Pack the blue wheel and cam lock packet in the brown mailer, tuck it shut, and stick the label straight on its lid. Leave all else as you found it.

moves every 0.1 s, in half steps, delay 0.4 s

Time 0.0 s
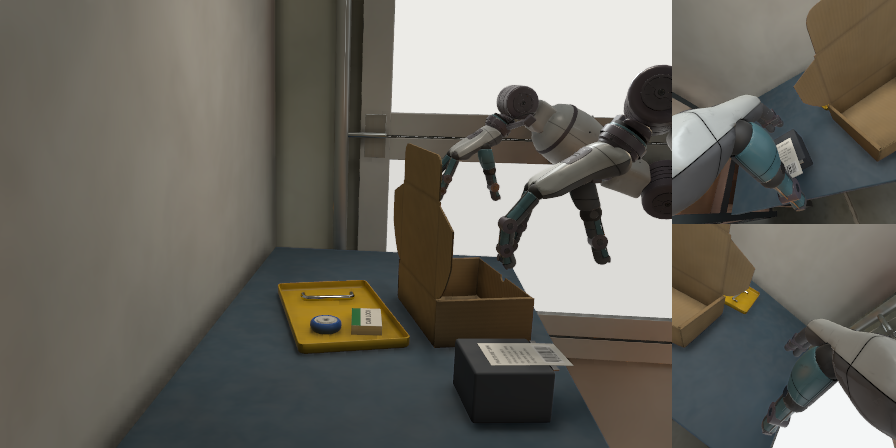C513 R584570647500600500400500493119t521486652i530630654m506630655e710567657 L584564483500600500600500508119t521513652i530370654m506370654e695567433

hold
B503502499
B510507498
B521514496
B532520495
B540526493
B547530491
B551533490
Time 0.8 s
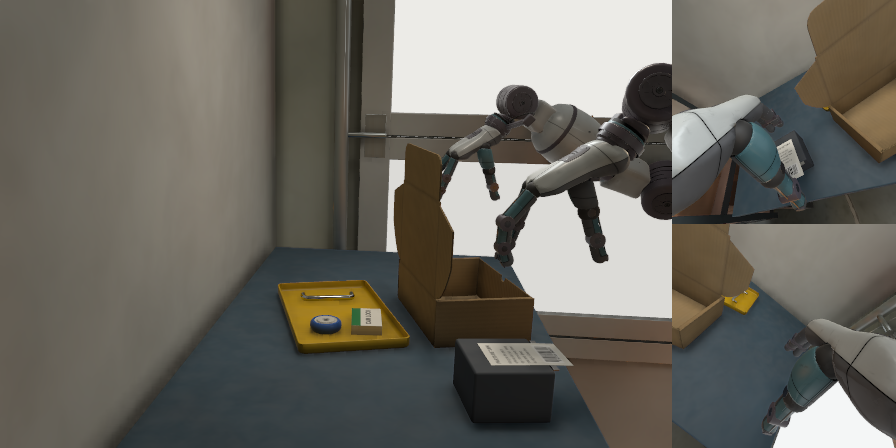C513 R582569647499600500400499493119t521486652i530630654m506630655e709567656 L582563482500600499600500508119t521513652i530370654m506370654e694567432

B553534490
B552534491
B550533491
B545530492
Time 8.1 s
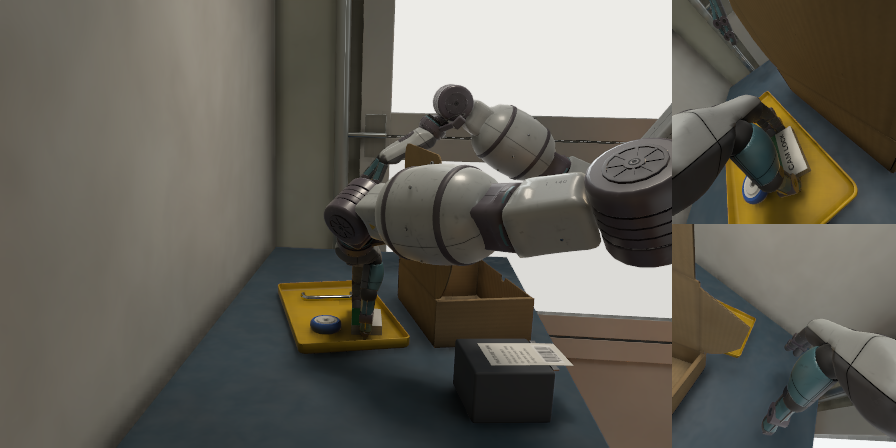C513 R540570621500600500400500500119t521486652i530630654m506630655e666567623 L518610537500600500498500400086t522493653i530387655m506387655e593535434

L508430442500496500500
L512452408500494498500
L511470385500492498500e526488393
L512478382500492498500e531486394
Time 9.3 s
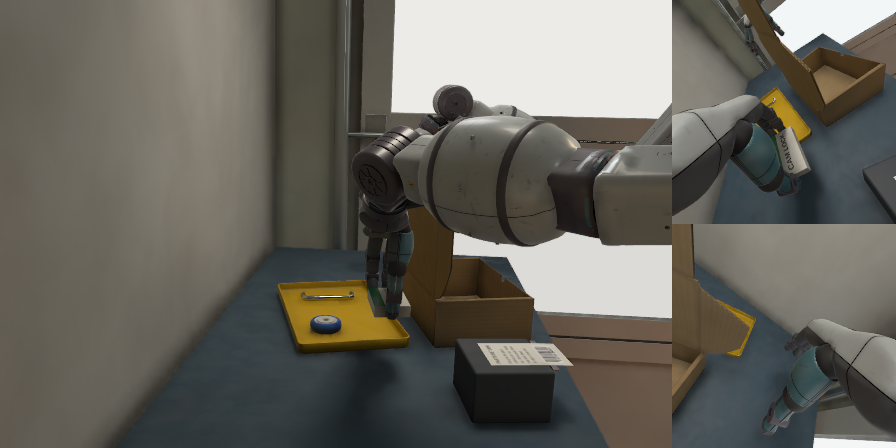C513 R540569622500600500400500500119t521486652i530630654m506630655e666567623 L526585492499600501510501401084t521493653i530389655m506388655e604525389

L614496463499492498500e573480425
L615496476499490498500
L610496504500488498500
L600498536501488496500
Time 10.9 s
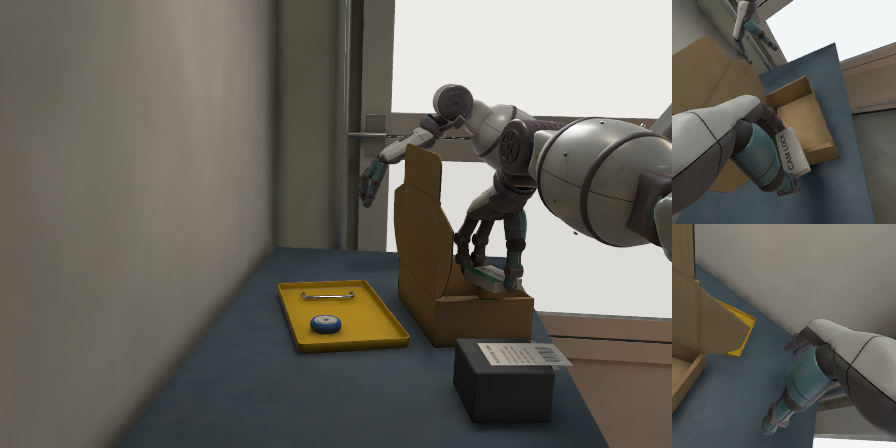C513 R540569621500600501400500500119t521486652i530630654m506630655e666567623 L570582520501600500539499408084t521493653i530389655m506388655e614535384

L483500599501492502500t502489500e475510595
L488504575501494502500e485510572
L494500542
hold
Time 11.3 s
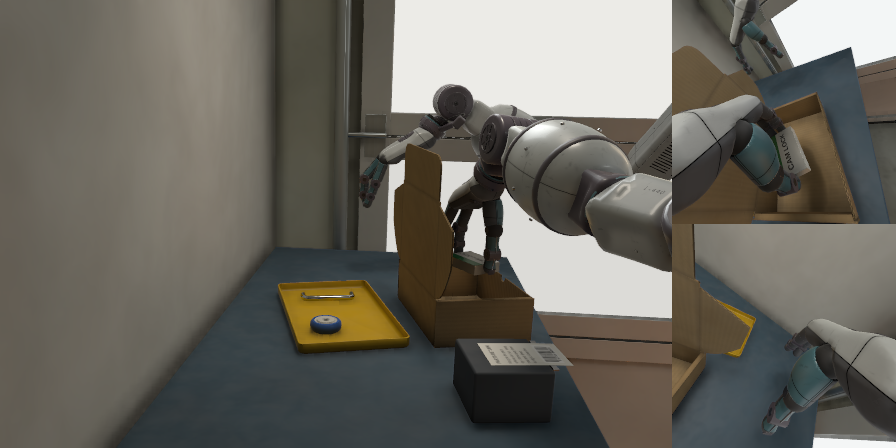C513 R540569621500600500400500500119t521486652i530630654m506630655e666567623 L566582545501600500545499411084t521493653i530389655m506388655e604541408

L499500498
hold
hold
hold
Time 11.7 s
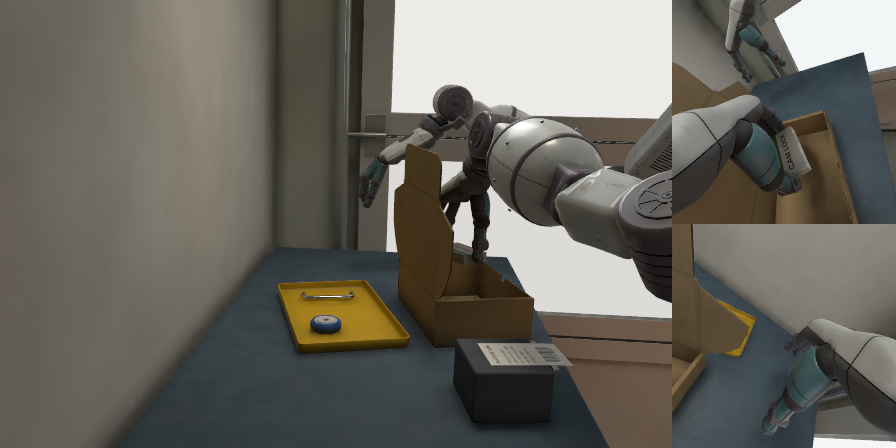C513 R540570622500600500400500500119t521486652i530630654m506630655e666567623 L564582559501600500548500412084t523493654i530388655m506388655e600542424

L498524501t499489500
L498552500500498502500
L500580500
L498588500
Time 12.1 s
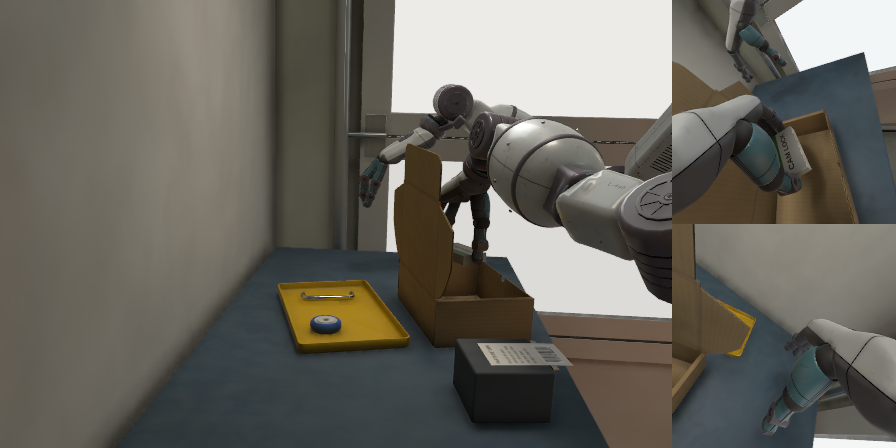C513 R540569621500600500400500500119t521486652i530630654m506630655e666567623 L564582558500600500548500412084t523493654i530388655m506388655e600543424

L500590500
L500580500e519524505
L500556500
L500530500500500500500t500492500i500505500m500503500
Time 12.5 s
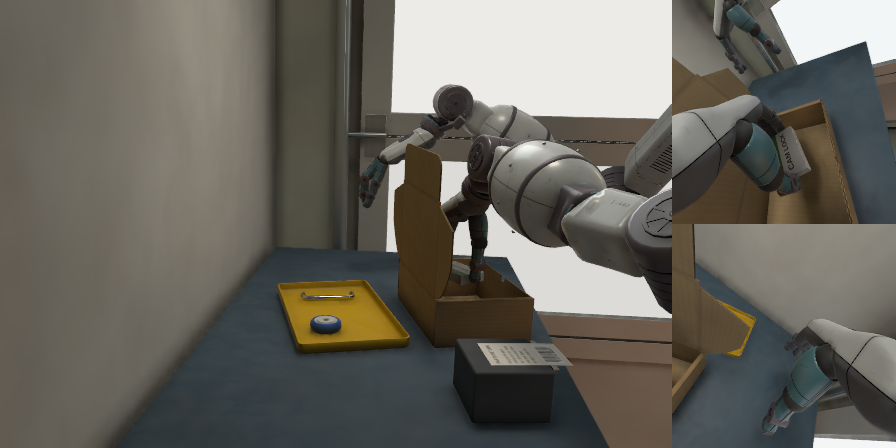C513 R540570621500600500400500500119t521486652i530630654m506630655e666567623 L563595559500600500549500413084t522492653i530388655m506388655e603547424

L500514500t500497500i500502500m500501500
L500506500t500501500i500499500m500499500
L500502500
Li500499500m500499500
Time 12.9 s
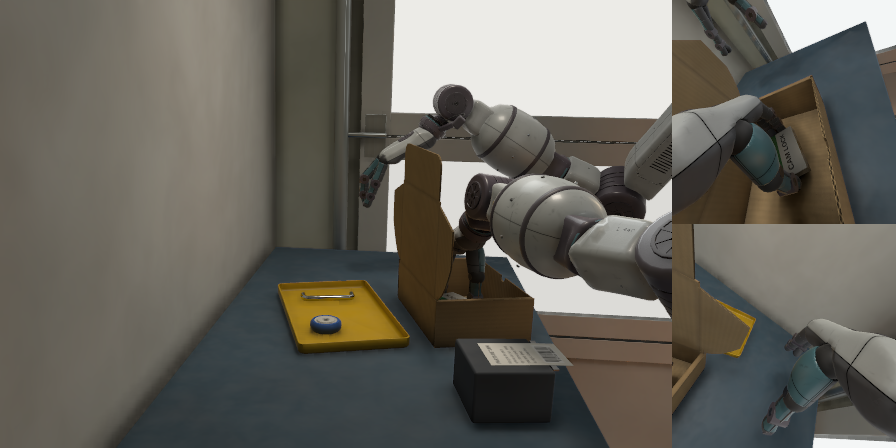C513 R540569622500600500400500500119t521486652i530630654m506630655e666567623 L563609558499600500548500413084t522492653i530389655m506388655e607552425

Lt500501500i500499500m500499500
Lt500502500i500497500m500497500
Lt500509500i500493500m500492500
Lt500511500i500491500m500491500
Lt500508500i500494500m500495500
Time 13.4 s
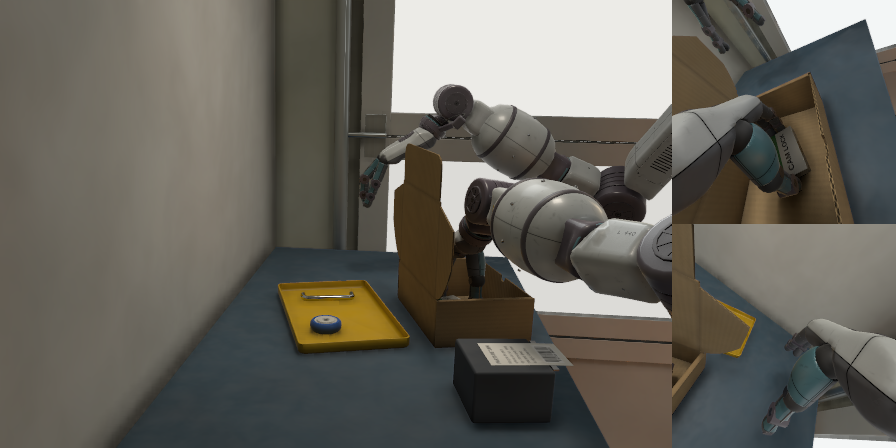C513 R540570621500600500400500500119t521486652i530630654m506630655e666567623 L563610558500600500548500413088t522495653i530386655m506386655e608553425

Li500499500
L500496500
L500470500
L502438500
L504406501
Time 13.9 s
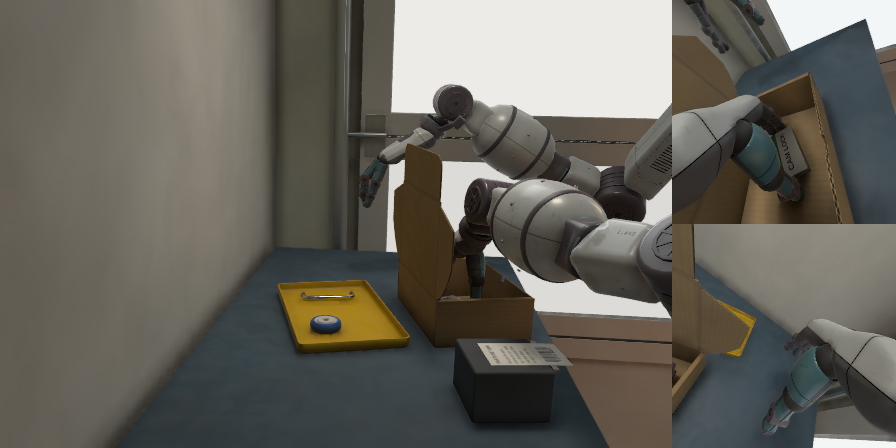C513 R540570621500600500400500500119t521486652i530630654m506630655e666567623 L563611558500600500548500413108t522505653i530377655m506378655e608553425

L505394495t500499500i500501500m500501500e470458489
L505400468t500495500i500505500m500505500
L511422435t500492500i500508500m500508500
L517460403t500490500i500510500m500511500
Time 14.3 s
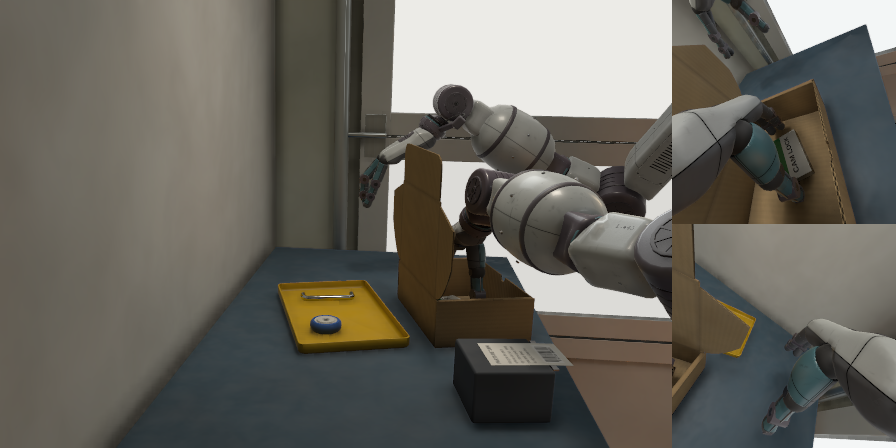C513 R540569621500600500400500500119t521486652i530630654m506630655e666567623 L563604559499600500548500413107t522506653i530379655m506378655e606551425

L517484385t500490500i500510500m500511500
L517500377t500499500i500501500m500501500e540482384
L517500377t500495500i500503500m500501500e544476383
L517500379t500499500m500502500e550472386
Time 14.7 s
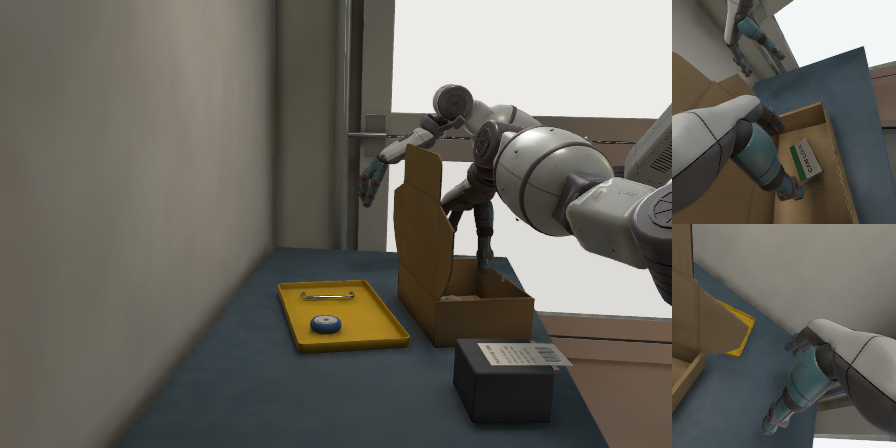C513 R540570622500600500400500500119t521486652i530630654m506630655e666567623 L565584552499600500549500413098t522501654i530384655m506382655e603543418

L519502379t500497500i500504500m500505500
L517502377t500497500i500503500m500505500
L517502377t500496500m500501500
L511502377t499501500m500501500
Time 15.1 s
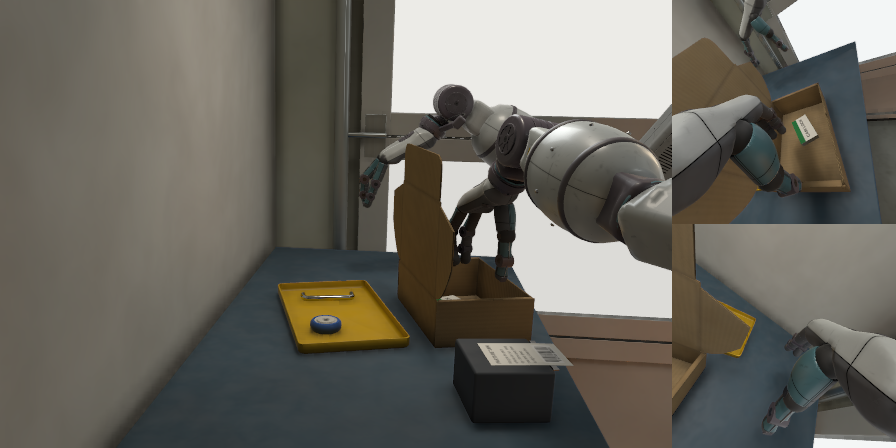C513 R540569621500600500400500500119t521486652i530630654m506630655e666567623 L569582528499600500549501413084t522494654i530390655m506389655e610540394

L500500381t499501500e565444409
L473502389t500497500i500503500m500502500e548444427
L441502404t500500499i500501500m500501500
L411506432i500501500
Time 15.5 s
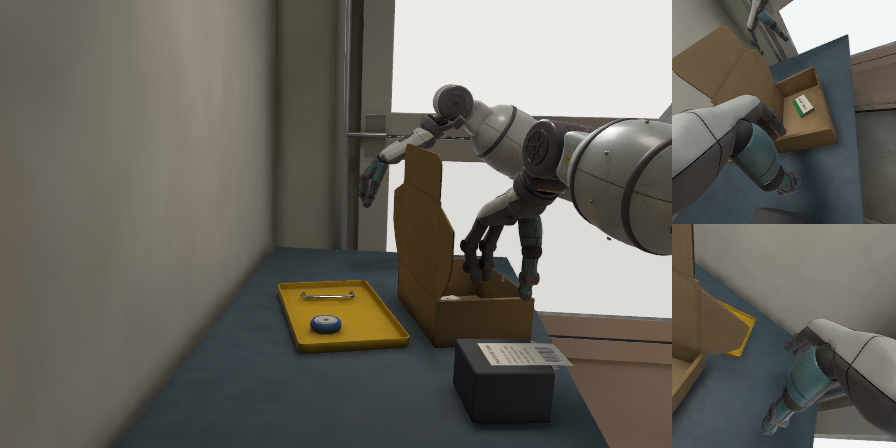C513 R540570621500600500400500500119t521486652i530630654m506630655e666567623 L572582502499600500549501413075t522490654i530394655m506394655e624533371

L388504463t500501500i500499500
L379508492t500499500
L380510512
L385510534i500499500e428510569
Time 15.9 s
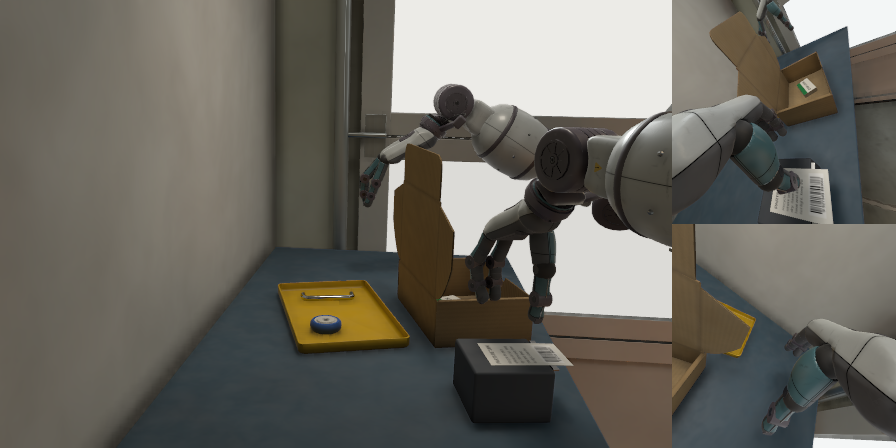C513 R540570621500600500400500500119t521486652i530630654m506630655e666567623 L567582478500600500549500413073t522489653i530396655m506395655e635523356

L393512553500500502500e425512581
L405516572e427516590
L417522587e432520597
L431522601e435518600
